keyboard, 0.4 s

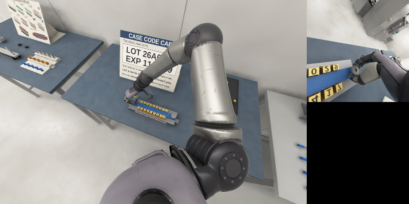R -123 584 334, 0 100 0, -97 0 -24, 22, tips 12 22 104, 20 55 105, 5 57 105, -9 34 53. Base. Head -24 61. Camera 643, 0 87 49, 100 0 0

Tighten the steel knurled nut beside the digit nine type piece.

> d1 e46 x16 thumb 1 5 -1 index 0 -1 0 middle 0 -3 0 ring 0 0 -3
